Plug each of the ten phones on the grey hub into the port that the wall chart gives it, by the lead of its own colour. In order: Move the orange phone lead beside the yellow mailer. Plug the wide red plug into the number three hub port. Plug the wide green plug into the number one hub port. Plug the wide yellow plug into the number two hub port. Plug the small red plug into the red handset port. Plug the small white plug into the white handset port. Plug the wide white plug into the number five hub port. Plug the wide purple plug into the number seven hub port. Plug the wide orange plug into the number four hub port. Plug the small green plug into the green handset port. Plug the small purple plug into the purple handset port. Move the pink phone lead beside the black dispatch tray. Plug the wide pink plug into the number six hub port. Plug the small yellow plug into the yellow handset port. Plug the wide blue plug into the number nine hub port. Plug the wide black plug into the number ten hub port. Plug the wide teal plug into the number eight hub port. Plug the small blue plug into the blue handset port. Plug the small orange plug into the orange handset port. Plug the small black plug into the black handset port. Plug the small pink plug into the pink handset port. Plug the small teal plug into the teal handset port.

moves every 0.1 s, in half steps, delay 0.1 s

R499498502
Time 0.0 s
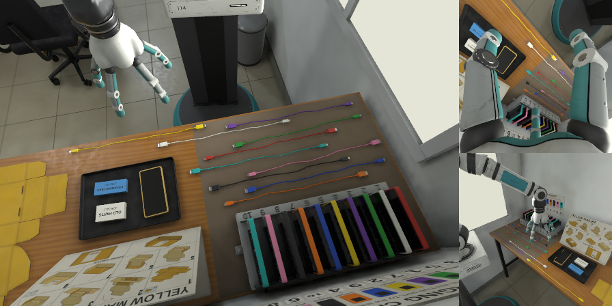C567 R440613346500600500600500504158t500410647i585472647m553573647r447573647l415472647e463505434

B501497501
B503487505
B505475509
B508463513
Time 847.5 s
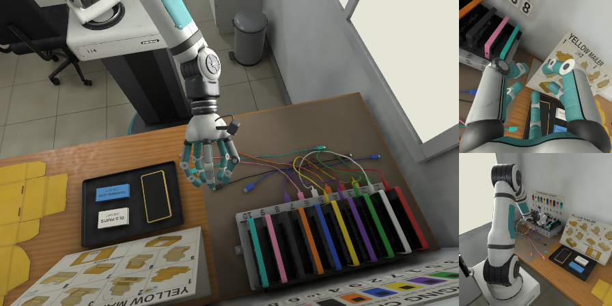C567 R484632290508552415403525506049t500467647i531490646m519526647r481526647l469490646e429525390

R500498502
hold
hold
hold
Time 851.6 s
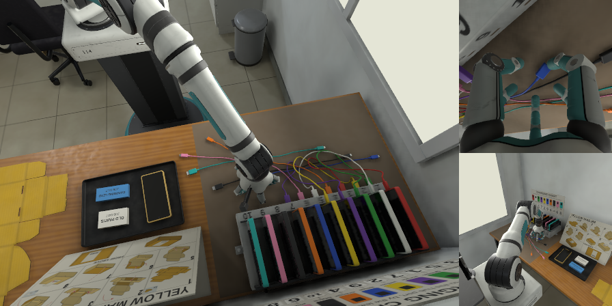C567 R518689303509599507471496596073t500456647i541488645m526536646r474536646l458486646e451573362

R499510504
hold
Ri502497503
Rt500502500i501498502m499499500r501499500l501500500
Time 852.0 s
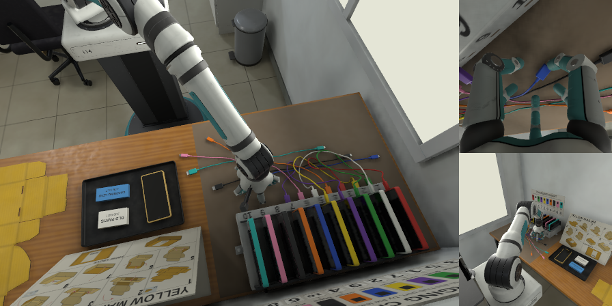C567 R518689303509599506471497596073t500456647i542488645m526536646r474536646l458486646e451573362

Rt500505500i498499502m497496500r503496500l505501500
Ri497499502
Rt500505500m497496500r503496500
Rt500505500m497496500r503496500l504502500
Rt500505500i497500501m497496500r503496500l504502500
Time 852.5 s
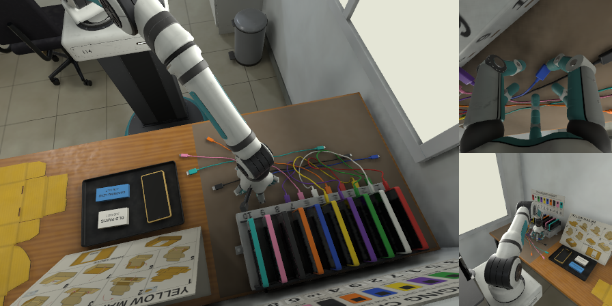C567 R517689303509599506472497596063t500461647i541488645m523532646r477532646l462487646e451573362

Rt500505500i496500501m497496500r503496500l504502500
Rt500505500m497496500r503496500l505501500
Rt500505500m497496500r503496500l504501500
Rt500505500m497496500r503496500l504501500
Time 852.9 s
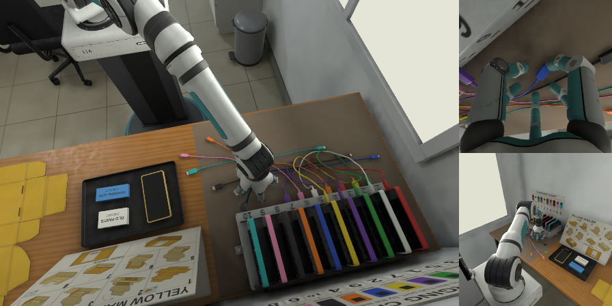C567 R517689303508599506472497596051t500468647i540489645m520527646r480527646l467489646e451573362

Rt500505500m497496500r503496500l504501500
Rt500505500m497496500r503496500l504501500
Rt500505500i501498501m497496500r503496500l504501500
Rt500505500m497496500r503496500l504502500
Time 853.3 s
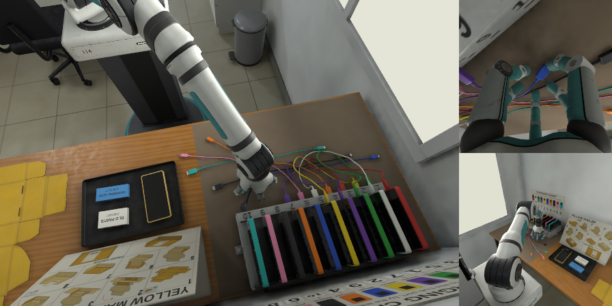C567 R517689303508599506472497596041t500473647i540489645m517523646r483524646l471490646e451573362

Rt500505500m497496500r503496500l504502500
Rt500505500i501498501m497496500r503496500l505502500
Rt500505500i502498502m497496500r503496500l505501500
Rt500505500m497496500r503496500l505501500
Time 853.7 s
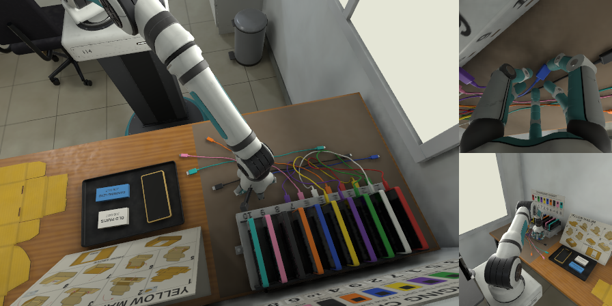C567 R518689303509599506471497596028t500480647i542488645m513518647r487519647l476492647e451573362

Rt500505500m497496500r503496500l505501500
Rt500505500m497496500r503496500l505502500
Rt500505500m497496500r503496500l505502500
Rt500505500m497496500r503495500l505502500
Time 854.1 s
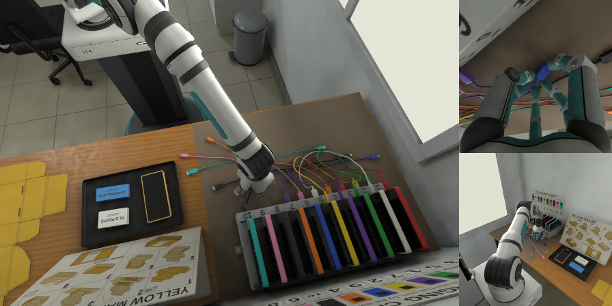C567 R518689303509599506471497596018t500485647i542488645m511515647r489515647l481494647e451573362

Rt500505500m497495500r503495500l505502500
Rt500505500m497495500r504495500l505502500
Rt500505499m496495499r504494499l506502499
Rt500506500m496495499r505494499l507502499
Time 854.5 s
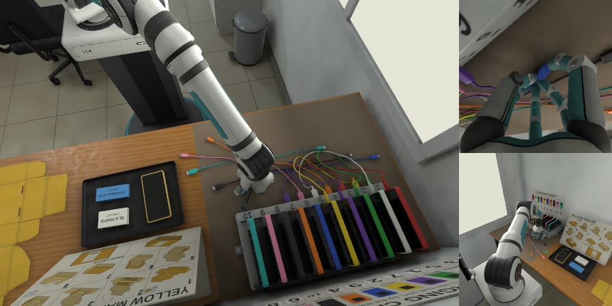C567 R518689303509599506471497596007t500491647i542488645m507510648r492511648l485495648e451573362

Rt500500499m495494501r506492500l508502498
Rm499499499r504495499l508503498
Ri501498501r502497497l510504500
Rl510504500
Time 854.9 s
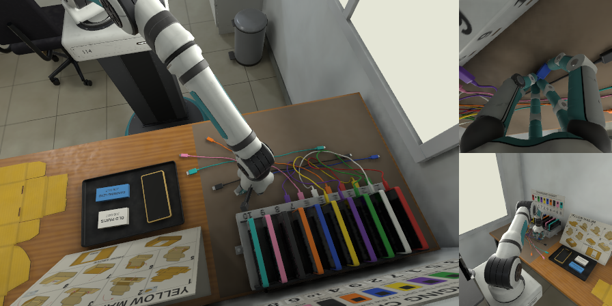C567 R518688303509599506471497596004t500491647i543488645m506508649r493509651l488495649e451573362

Rt500503499i498499501m495494497r506492496l509503497
Rt500506497i494501500m492489495r509487494l511504490
Rt500509495i489502499m490486492r512483491l516506487
Rt500509495i488503499m490486491r511483490l516507487
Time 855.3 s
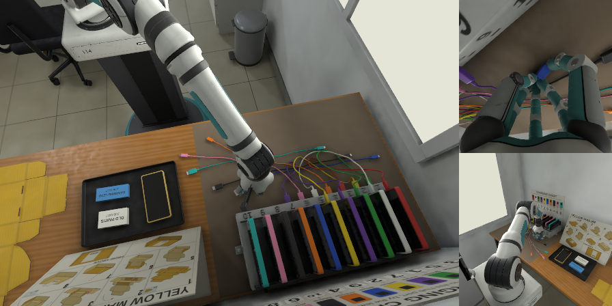C567 R518689303509599506471497596002t500491647i542487645m506507648r495508650l490495650e451573362

Rl515507489
Ri491502499m490486491
Rt500510495
Rm490486491
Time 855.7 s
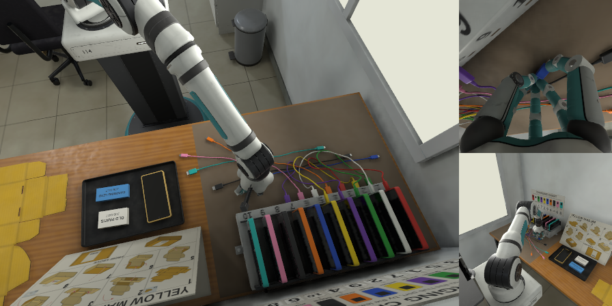C567 R518689303509599506471497596002t500491647i538488644m505506648r494507650l490494649e451573362

hold
R497510505500500500500m489486491r512484490l516508489
R497512505499500502500
R497512505497498505500
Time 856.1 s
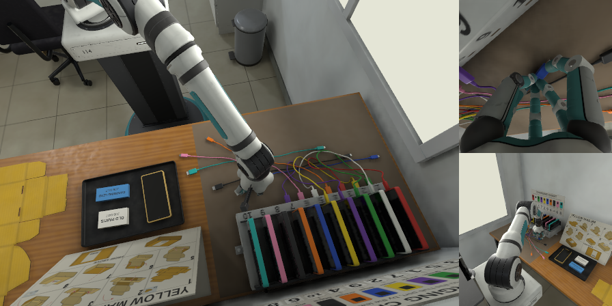C567 R518689303508600505471497596002t500491647i537488644m505506649r494507651l490494649e452573362

R497512505497500505500m490486491
R499512504497500505500
R497514505497500505500m490486491
R497514503497500505500
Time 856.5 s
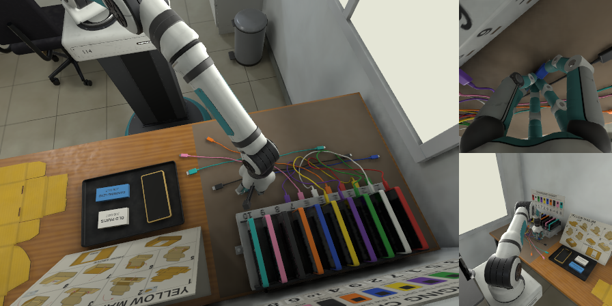C567 R518689304503600501471499596001t500491647i537488644m504506649r493506651l489494649e453574364

R497514503499500504500
hold
R497514503500500500500
hold
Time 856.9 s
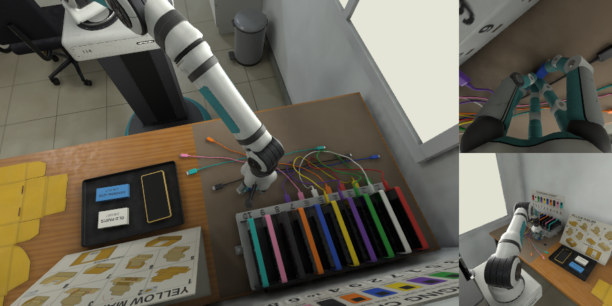C567 R518689304500600500471500596001t500490647i537488644m504505649r494506651l489493649e454575364

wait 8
R494512501
hold
R494510501
Ri493502499r513484490
hold
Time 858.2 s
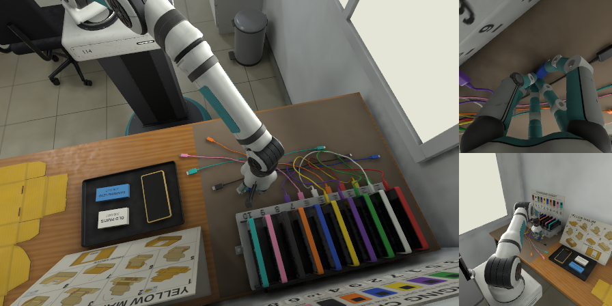C567 R518689304500600500471500596001t500490648i537488645m504505649r493506651l489493649e454575364

R497506503l517509489
R497496503497500505500m489486491
R497484505493500512500t500512494
R499474504489500515500
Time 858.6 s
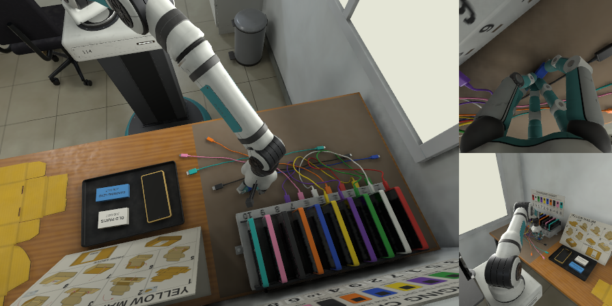C567 R518689304495600497471501596001t500490648i536488645m504505650r493506651l490494649e455575365

R501468504489500515500m489486491
R500470502489500515500i493503498r514484489
R499472504489500513500
R499482502494500508500
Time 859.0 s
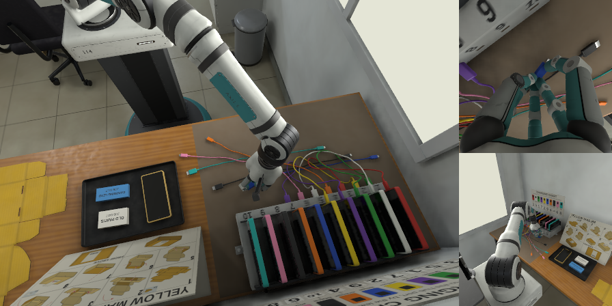C567 R518683304484598489471506595000t500491648i536488646m504505650r493506651l489494649e458574369

hold
Rl518509489
hold
R496498501
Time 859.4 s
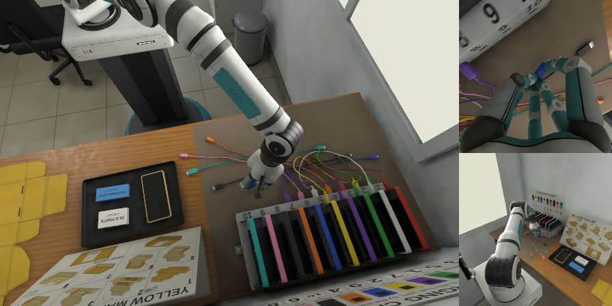C567 R518682304483598488470506595000t500491648i536488646m504505650r493506651l490494649e458574369

R490504492508500498500m489485490
R483510482517500496500t500509495i496501499m491489493r511487492l514507491
R483522480524500496500
R489528488524498496500
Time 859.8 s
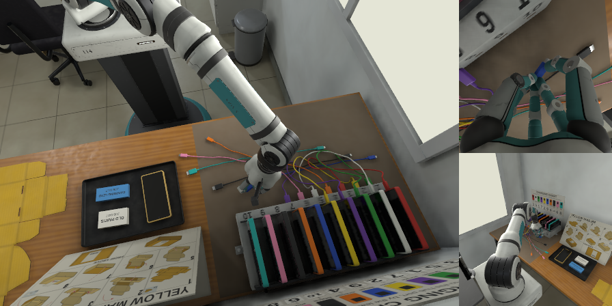C567 R516685301485599499470496595000t500491648i536488646m504504650r493506651l490493650e456581364

R493526498516498496500
R496514501507500496500
R496504501r512487492
R496500501502500500500m491489493
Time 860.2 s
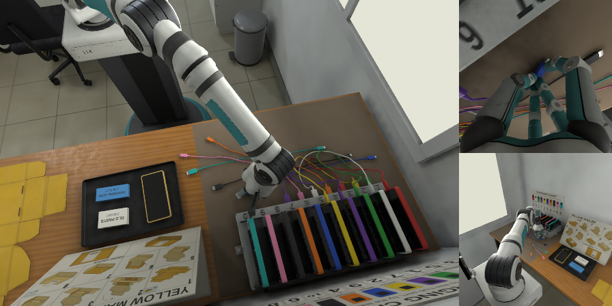C567 R516689301487599507470489595000t500491648i536488646m504504650r493506651l490494649e455588362

Rt500510495
Ri495502498m490488492l515508491
hold
Rt500501497i497501499m497497497r506495496l505505494
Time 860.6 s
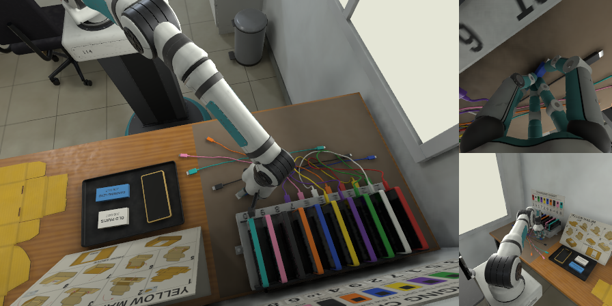C567 R516689300487599508470489595000t500491648i536488646m504504650r493506651l490494649e455588362

Rt500484501i502500500m510515501r493513500l485498498
Rt500469500i506498501m518526498r484525497l472493499
Rt500470501i506498501m519527497r480530495l471493498
R499498502t500477498m517524496l476493499
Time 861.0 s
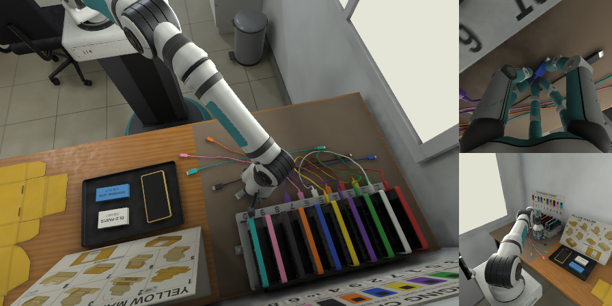C567 R515689300487599508470489595033t500471648i539487646m513518649r486518650l474491648e455588362

Rm510514498r491513498l488497499
Rt500495499
hold
hold
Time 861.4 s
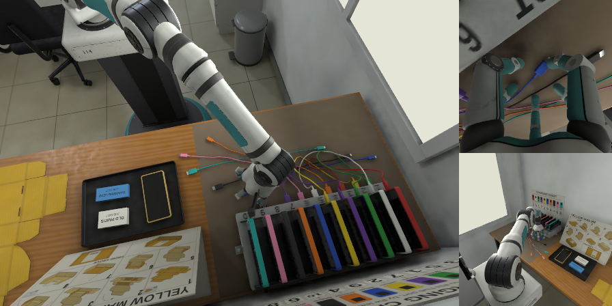C567 R516689301487599508470489595073t500455646i542486646m526536647r474536647l458487647e455589362

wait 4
Rl499499500
hold
hold
R496492501
R496484501
R496478501500500492500
R496476501500498484500
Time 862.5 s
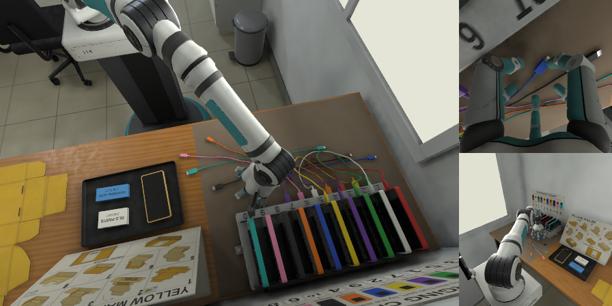C567 R516687300489599508469489595073t500455647i542486646m526536647r474536647l457486647e455585362

R492474502499498480500
R494474501499500480500
R494474499499500480500
R494476499500498482500
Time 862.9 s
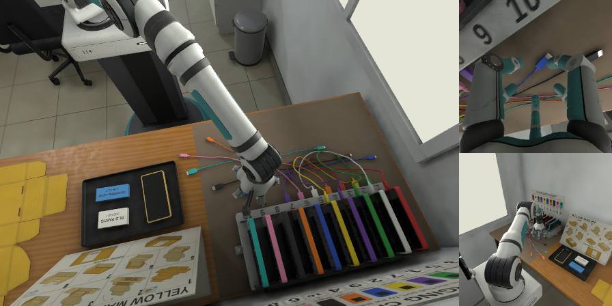C567 R515682300504600507467495594073t500455647i542486646m526536647r474536647l457486647e450571361

R496484501501498487500
hold
hold
hold
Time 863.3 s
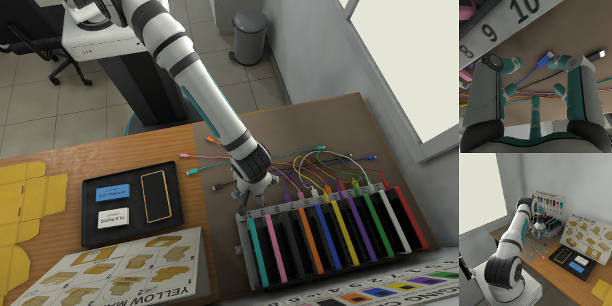C567 R515680300509599507466496594073t500455647i542486646m526536647r474536647l457486647e448568361

hold
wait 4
R498510500500504500500
R498522500500508500500
R496524501500508498500
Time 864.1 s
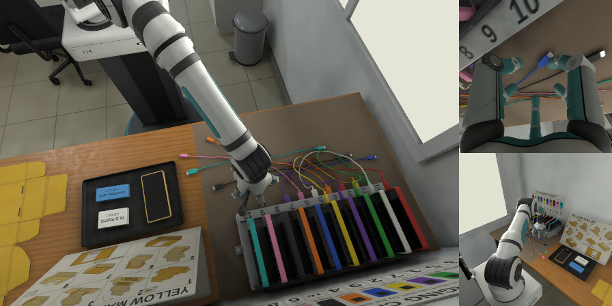C567 R515682300509599507468496595073t500455647i542486646m526536647r474536647l457486647e449570361

R498518500500506498500
R498518500
R498522500
R497522503
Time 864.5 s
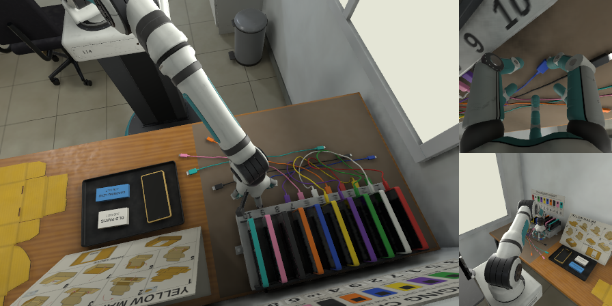C567 R515686300510599507471496596073t500455647i542486646m526536647r474536647l457486647e449572360

R497516503
R499514502
R499512502
hold
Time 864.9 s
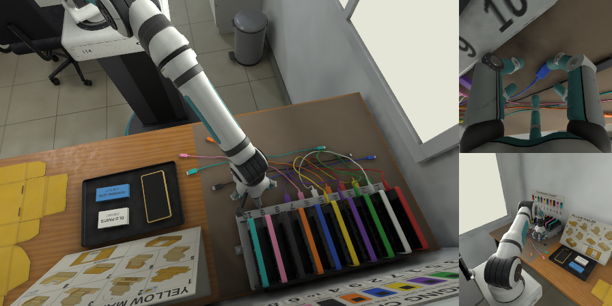C567 R515688300510599505472498596073t500456647i542487645m526536647r474536647l457486647e450573360

Ri502499502
R499512502504500499500t500501500i501499502m499499500r501498500l501501500
R499512502504500501500t500505500i497500502m497496500r503495500l504502500
R499512504502500501500
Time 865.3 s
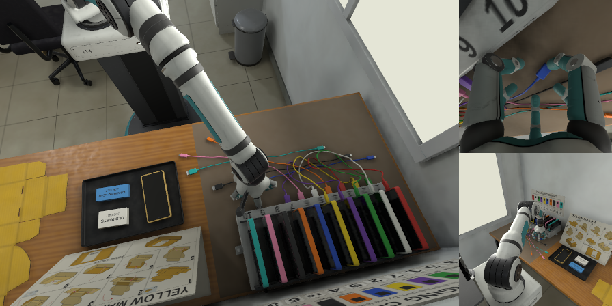C567 R515689299509600504472498596070t500458646i541487645m526535647r475534647l458486647e450574360

R499512504500500502500t500505500i497500501m497496500r503496500l505501500
R499514506501500504500t500505500i497500501m497496500r504496500l505501500
Rt500505500i497500501m497496500r504496500l505501500
R499512506500498502500t500505500m497496500r503496500l504502500
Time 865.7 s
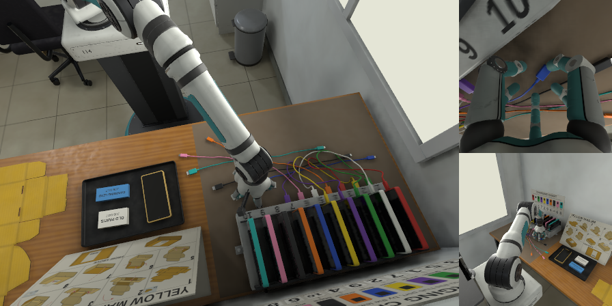C567 R515689299505600503473499596057t500464646i540488645m522530647r479529647l464488646e451575361

R499512506500498502500t500505500m497496500r503495500l504502500
R500512508500500502500t500505500m497496500r503495500l504502500
R500512508499500502500t500505500m497496500r503495500l505501500
R500512508499500502500t500505500m497496500r503495500l505501500
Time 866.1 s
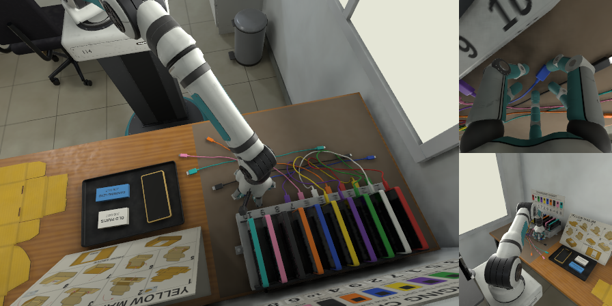C567 R515690299501600500472500596045t500470646i540488645m519526647r482524647l468490647e452575362

R499512506500500502500t500505500m497496500r504495500l505501500
R499514506500500502500t500505500i497500501m497496500r504495500l505502500
R499514506500498502500t500505500m497496500r504495500l505502500
R499514506500498502500t500505500i502498501m497496500r504495499l505502500
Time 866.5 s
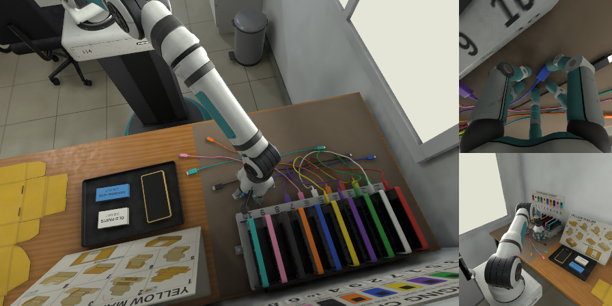C567 R515690299498600498472501596035t500475646i540488645m516522647r486519647l473491647e453576362

Rt500505500m497496500r504495499l505502500
Rt500505500m497496500r504495500l505502500
Rt500505500i502498502m497496500r503496500l505502500
Rt500505500i502498502m497495500r503496500l505501500
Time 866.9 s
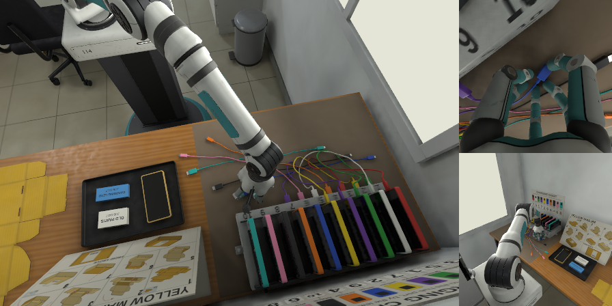C567 R516690299497600497472502596021t500482647i541488645m512517647r490513647l480494647e454577363

Rt500505500m496495500r503495500l505501500
Rt500505500m496495500r503496500l505501500
Rt500505500m496495500r503495500l505502500
Rt500505500i502498502m496495499r503495500l505502500
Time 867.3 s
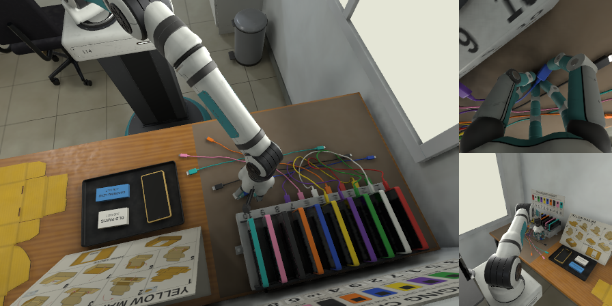C567 R516690300497600497472502596009t500488647i542487645m509512647r494509647l485495647e454577363

Rt500505500m496494499r504495502l505502500
Rt500505500m496494499r504495502l506502500
R495512503501500498500t500506500m495494500l507502499
Rt500501499m493493500r503495498l509503500
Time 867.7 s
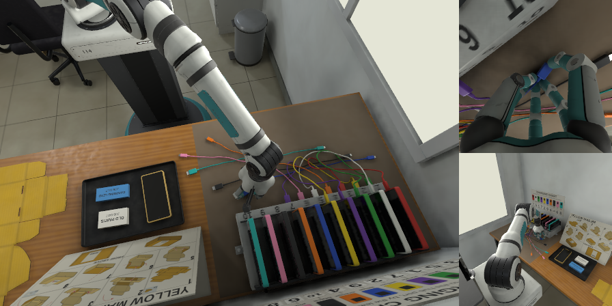C567 R516690300498600498472502596001t500491648i544486646m509509649r497504649l488496648e454577363

R494514501m492492498r501499499l509503500
Rl511504499
Rm493493496l511504497
R495516503t500503499i498501500r502496498l509503497
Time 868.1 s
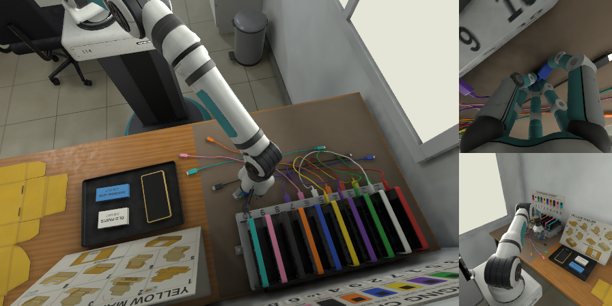C567 R516689300498600498472501596002t500490648i544486647m507507651r496506650l491497651e453577363

Rt500507497i494502499m491490494r506491495l511503494
R497514503t500510494i489504497m488486490r509486491l516505490
Rt500511494i488504497m487485490r510485491l519506490
R494512501t500510494i488504497m486484489r511484490l520507489
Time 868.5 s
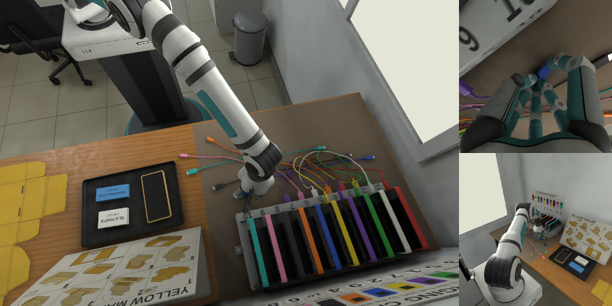C567 R516689300498600498472501596000t500492647i540487645m507505651r497507650l492498651e453577363

R493510504500500502500
R495500503498500507500
R495488505493500512500
R497478505491500513500
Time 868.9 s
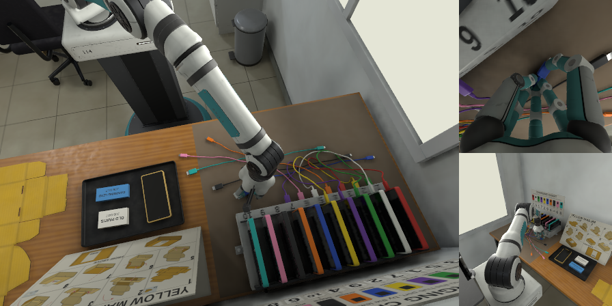C567 R516689300495600497472502596000t500492647i539486646m507505651r497506651l491497651e454577363

R499468504491500513500
R499468504491500515500t500507497i495503499m488489493r508487493l516505492
R500470502491500513500
R500482502494500508500
